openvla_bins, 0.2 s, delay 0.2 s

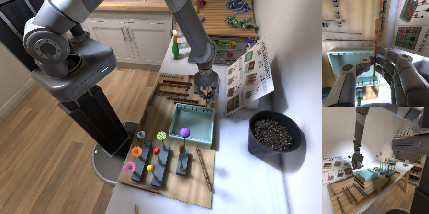R 247 -56 850, 27 60 75, 93 4 -36, 0, tips 0 -13 175, 30 11 178, 0 10 178, -30 11 178. Base. Camera 835, -10 -59 -80

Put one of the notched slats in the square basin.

126 160 117 129 124 130 1 128 128 128 128 128 128 128 128 128 128 128 128 128 128 128
